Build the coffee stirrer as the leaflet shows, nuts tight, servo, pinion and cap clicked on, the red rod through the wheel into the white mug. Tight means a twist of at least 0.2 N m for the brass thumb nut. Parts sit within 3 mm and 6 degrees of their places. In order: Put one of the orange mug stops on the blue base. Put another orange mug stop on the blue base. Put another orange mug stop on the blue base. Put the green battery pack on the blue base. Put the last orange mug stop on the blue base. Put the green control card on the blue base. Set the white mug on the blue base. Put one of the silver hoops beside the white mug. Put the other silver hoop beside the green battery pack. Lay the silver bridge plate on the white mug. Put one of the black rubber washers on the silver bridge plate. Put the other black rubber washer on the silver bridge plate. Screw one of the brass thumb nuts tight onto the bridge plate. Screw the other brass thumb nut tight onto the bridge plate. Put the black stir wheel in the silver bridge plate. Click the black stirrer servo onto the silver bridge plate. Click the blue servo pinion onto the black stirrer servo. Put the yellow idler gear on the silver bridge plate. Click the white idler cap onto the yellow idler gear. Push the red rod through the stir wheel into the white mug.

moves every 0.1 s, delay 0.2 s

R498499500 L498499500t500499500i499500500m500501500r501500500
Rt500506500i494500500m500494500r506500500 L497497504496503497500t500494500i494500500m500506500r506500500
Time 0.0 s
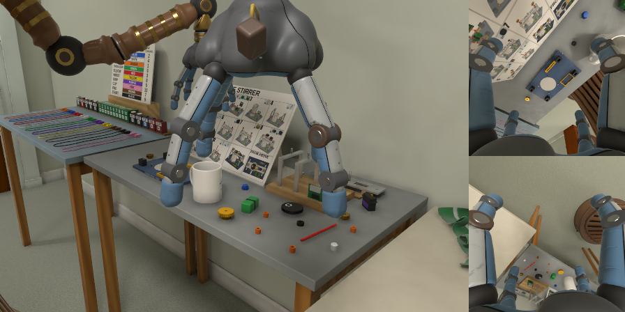C518 R511540356500600500438500578196t500390679i609500679m500609679r391500679e498459458 L479556556500600500562500422195t500610679i610500679m500390679r390500679e384520527

R499498500t500512500i489500500m500489500r511500500 L494494509489508492500t500488500i488500500m500512500r512500500
R498497501t500511500i489500500m500489500r511500500 L491492518481514486500t500489500i488500500m500512500r512500500
Rt500508500i489500500m500489500r511500500 L489492528475520481500t500492500i489500500m500511500r511500500
R498498501t500505500i489500500m500489500r511500500 L486491533476524478500t500495500i489500500m500511500r511500500
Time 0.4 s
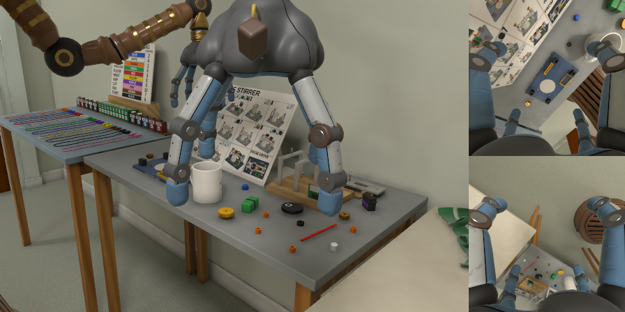C518 R512540356500600500438500578181t500400679i600500679m500600679r400500679e498459458 L478554558508599489554486417181t500600679i600500679m500400679r400500679e382521528

Rt500505500i489500500m500489500r511500500 L483489534481524478500t500495500i489500500m500511500r511500500
Rt500506500i489500500m500489500r511500500 L482488531486522479500t500494500i489500500m500511500r511500500e492495530
Rt500507500i489500500m500489500r511500500 L482489525492518484500t500492500i489500500m500511500r511500500e488496533
Rt500508500i489500500m500489500r511500500 L482490521497514488500t500492500i489500500m500511500r511500500e485496533
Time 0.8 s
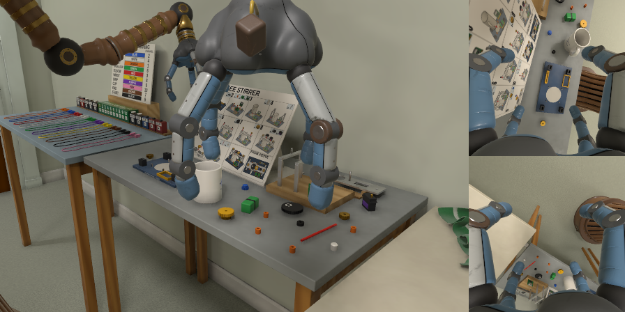C518 R511540356500600500438500578160t500408679i587500679m500587679r413500679e498459458 L473550570526584453512449415159t500592679i586500679m500414679r414500679e377522538

Rt500508500i489500500m500489500r511500500 L482490519499512490500t500491500i489500500m500512500r512500500e483495532
Rt500509500i489500500m500489500r511500500 L481489519501512492500t500491500i488500500m500512500r512500500e483494533
Rt500509500i488500500m500488500r512500500 L480489519503512493500t500491500i488500500m500512500r512500500e483493533
Rt500509500i488500500m500488500r512500500 L479488518505512495500t500491500i488500500m500512500r512500500e481491534
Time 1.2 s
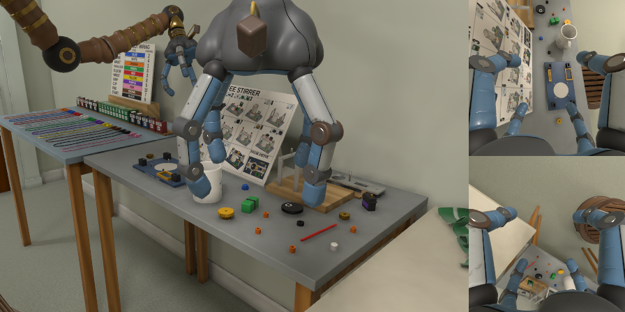C518 R511540356500600500438500578136t500418679i573500679m500573679r427500679e498459458 L465545579529577443483446418134t500581679i573500679m500428679r428500679e369520552

Rt500509500i488500500m500488500r512500500 L479487517506513496500t500491500i488500500m500512500r512500500e481488535
Rt500511500i488500500m500488500r512500500 L477487517507513498500t500489500i488500500m500512500r512500500e480485537
Rt500512500i487500500m500487500r513500500 L476486516509513500500t500488500i487500500m500513500r513500500e479482539
Rt500512500i487500500m500487500r513500500 L475485515510514501500t500488500i487500500m500513500r513500500e478477541
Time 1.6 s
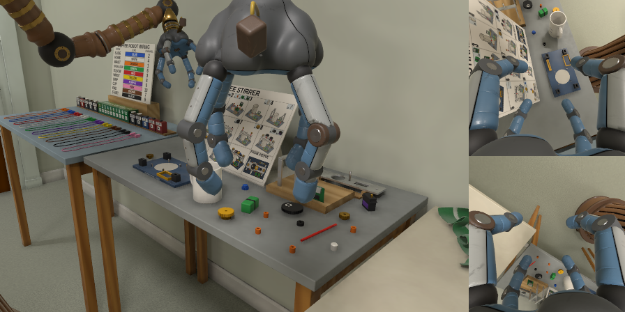C518 R511540356500600500438500578109t500430679i559500679m500559679r441500679e498459458 L456540587524580445463456418107t500569679i558500679m500442679r442500679e360518566

Rt500513500i487500500m500487500r513500500 L474484515511514503500t500487500i487500500m500513500r513500500e479472544
Rt500513499i487500499m500487499r513500499 L472482515513514506500t500487500i487500500m500513500r513500500e480464547
Rt500513499i487500499m500487499r513500499 L471482514514515509500t500487500i487500500m500513500r513500500e483456548
Rt500513500i487500500m500487500r513500500 L471482513514515511500t500487500i494500500m500506500r506500500e487448548
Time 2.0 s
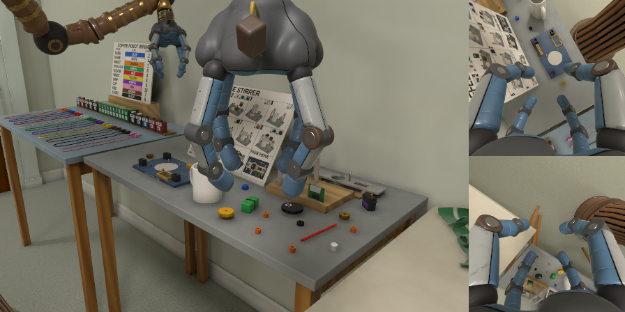C518 R511540356500600500438500578077t500447679i543500679m500543679r457500679e498459458 L445534594511589456447468421075t500553679i542500679m500458679r458500679e348509582

Rt500512500i495500500m500495500r505500500 L472482511514513513500t500487499i494500499m500505499r505500499e492444545
Rt500512500i495500500m500495500r505500500 L473490513514513507500t500496499m500504499r504500499e484450537
Rt500503500i497500499m500497499r503500499 L474503518514515498500t500494497i486500495m500514495r514500495e469463527
Rt500506497i486500495m500486495r514500495 L478511521513515491500t500497500i499500500m500501500r501500500e460472519
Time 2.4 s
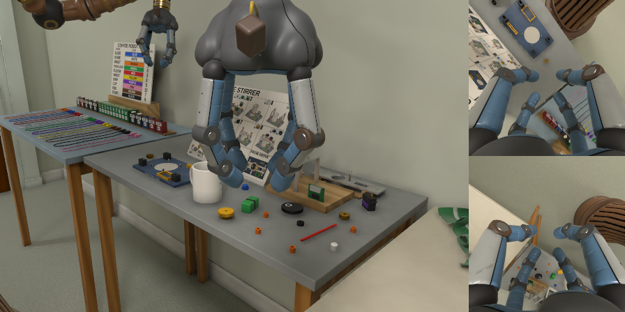C518 R511540356500600500438500578048t500463679i531500679m500531679r469500679e498459458 L431528600488597478435476428049t500536679i533500679m500467679r467500679e340489602

Rt500503500i499500500m500499500r501500500 L484514520512514488500e459475514
Rt500503501 L491510513508510491500t500499501e472482509
Rt500502501 L497504505t500497499i495500498m500505498r505500498e491493503
Rt500504498i494500497m500494497r506500497 L501500500t500500501i501500500m500499500r499500500
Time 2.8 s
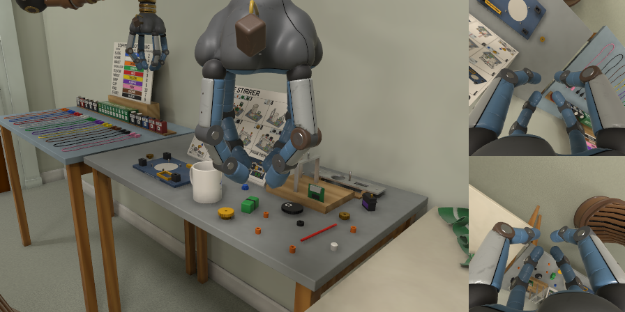C518 R511540356500600500438500578035t500470678i524500677m500524677r476500677e498459458 L423534609498600499419498441042t500533678i529500678m500471678r471500678e322475612

Rt500502500i501500500m500501500r499500500 Lt500498500i497500499m500503499r503500499
Rt500500501i502500501m500502501r498500501 L500499499500500499500t500500501i504500501m500496501r496500501
Lt500499500i503500501m500497501
Lr497500501
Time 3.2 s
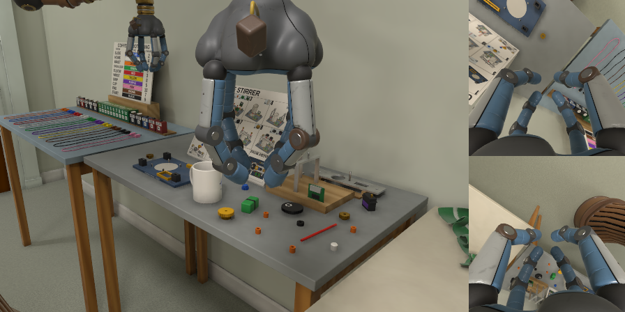C518 R511540356500600500438500578034t500472678i525500677m500525677r475500677e498459458 L423535610499600500418499442039t500531679i528500678m500472678r472500678e319473612

R497498499
hold
R498499499
hold
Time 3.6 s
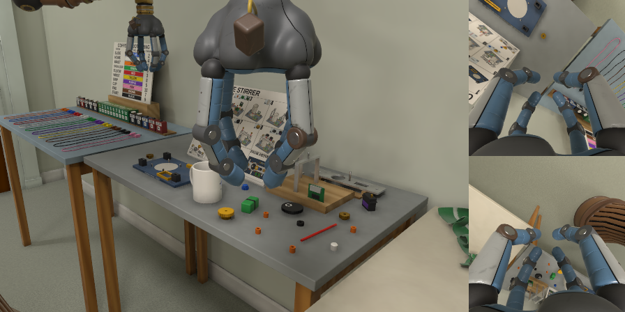C518 R511539356500600500438500578037t500471679i528500679m500528679r472500679e498459458 L423534610500600500418500442042t500531679i531500679m500469679r469500679e319473612

R499500499
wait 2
R498499499
R498499498
R498499497499500501500
R497499496498499501500
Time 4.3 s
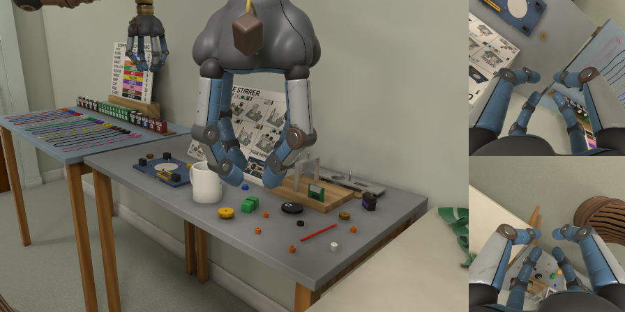C518 R511539356500600500438500578037t500471679i528500679m500528679r472500679e498459458 L423534610500600500418500442042t500531679i531500679m500469679r469500679e319473612

R496500496498499501500e497506503
R495500495498499502500e496509503
R495499494498499502500e496510501
R496498493498499502500e497508501
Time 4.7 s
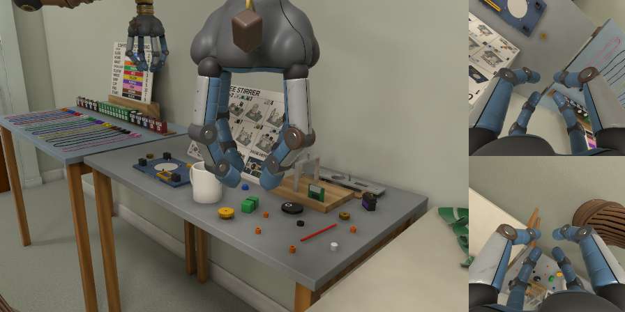C518 R509540354498600497437501578037t500471679i528500679m500528679r472500679e498460458 L423534610500600500418500442042t500531679i531500679m500469679r469500679e319473612

R495499492497499503500e497507501
R494499492497499503500e496508502
R494499492497499503500e495511501
R494498491496499503500e494513501
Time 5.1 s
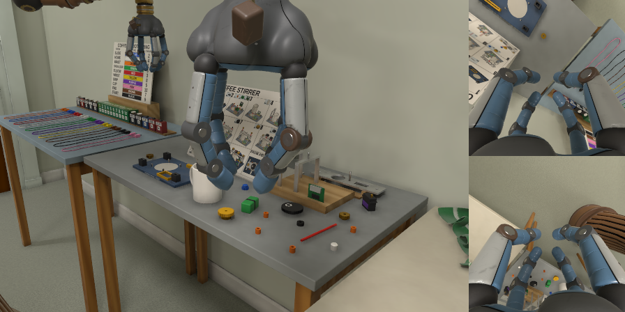C518 R508539351494600493436501577037t500471679i528500679m500528679r472500679e496464457 L423534610500600500418500442042t500531679i531500679m500469679r469500679e319474612

R494498490496499503500e494513501
R493498490496498504500e494513501
R492497489495498504500e493514501
R493497488495498504500e492515501
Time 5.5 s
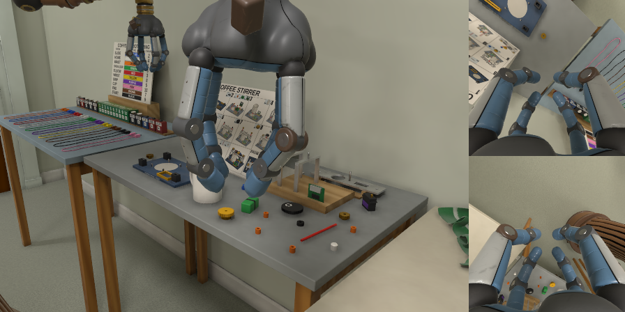C518 R505538347489599488434502575037t500471679i528500679m500528679r472500679e494469457 L423534610500600500418500442042t500531679i531500679m500469679r469500679e319474612

R492497488495498505500e492516500
R492496488494498505500e491516500
R493495488494498505500e491517500
R493495487494498506500e490518499
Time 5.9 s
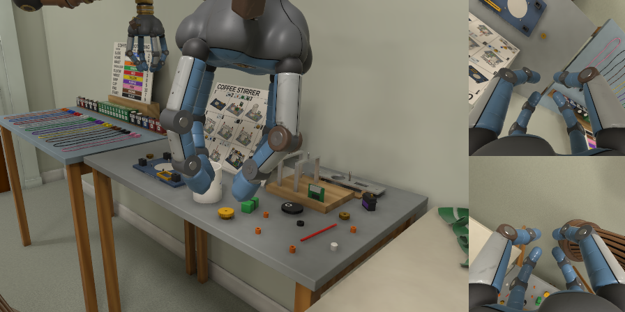C518 R502537341483596479432503573037t500471679i528500679m500528679r472500679e492475456 L423534610500600500418500442042t500531679i531500679m500469679r469500679e319474612

R492495487493497506500e489518499
R493494487493497506500e488518499
R493493487493497506500e488519498
R493492486493497506500e488520497
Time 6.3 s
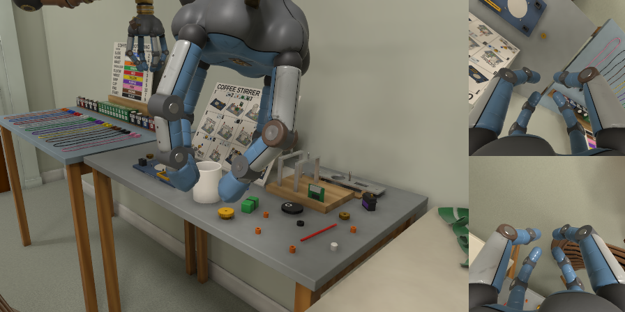C518 R499535335475592469429504570037t500471679i528500679m500528679r472500679e488483455 L423534610500600500418500442042t500531679i531500679m500469679r469500679e319473612

R494492487492497507500e486521497
R494492487492497507500e485521497
R495491488492496507500e485520497
R495490488491496507500e484521496
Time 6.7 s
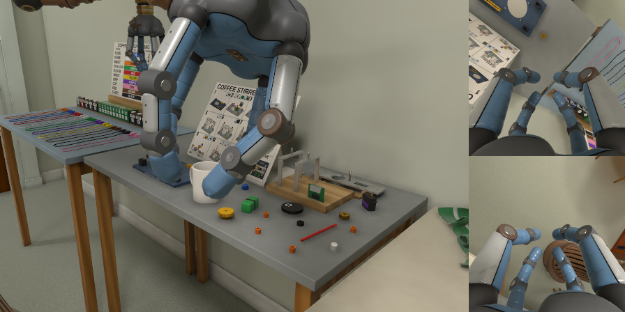C518 R496531329468585458425505566037t500471679i528500679m500528679r472500679e483492453 L423534610500600500418500442042t500531679i531500679m500469679r469500679e319474612

R496490488491496508500e482521495
R496490489491496508500e482521494
R497489490491496508500e481521494
R498489491491495508500e480521493
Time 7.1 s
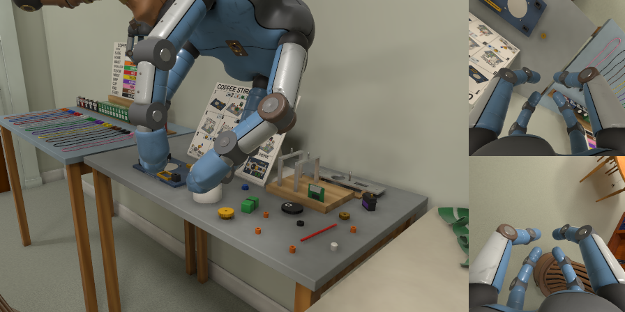C518 R495526324462574445421504561037t500471679i528500679m500528679r472500679e476501451 L423534610500600500418500442042t500531679i531500679m500469679r469500679e319473612

R499488491490495508500e479521493
R499488492490495508500e479521492
R500488494490495509500e478520491
R501489495489495509500e477520490
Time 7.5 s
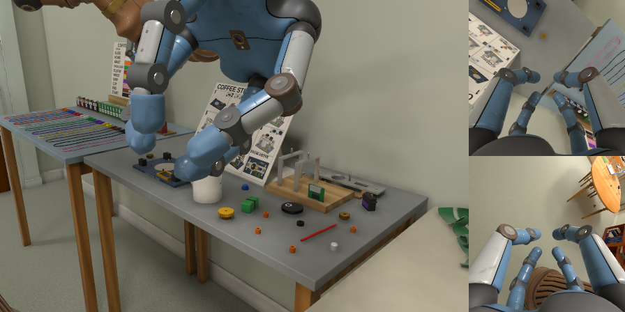C518 R494521319458560432416503554037t500471679i528500679m500528679r472500679e467510447 L423534610500600500418500442042t500531679i531500679m500469679r469500679e319473612

R502489496489495509500e476519489
R503490497490495509500e476518488
R504490499489494509500e475518488
R504490500489494509500e474518488
